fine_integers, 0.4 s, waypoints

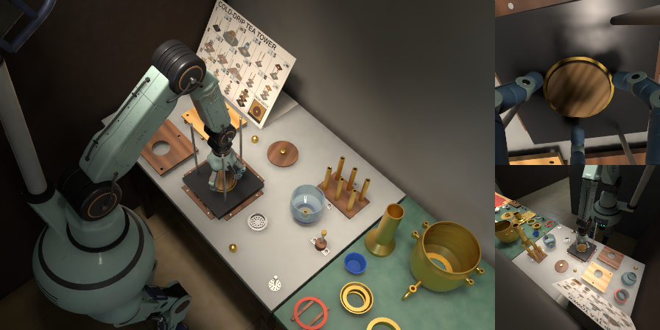R 394 -33 774, 0 0 -100, -70 71 0, 86, tips 0 -51 147, 45 25 147, -44 26 147. Base. Camera -240 -749 2256, 40 39 -83, 70 -72 1
39420,-3302,77437,-11894,29048,-49,8609,0,-5089,14674,4454,2532,14660,-4407,2572,14655,0,0,0

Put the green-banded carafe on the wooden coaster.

39468,-3300,84798,-11891,29047,-51,6003,0,-4277,14618,3531,2042,14555,-3494,2006,14550,1,-2,0
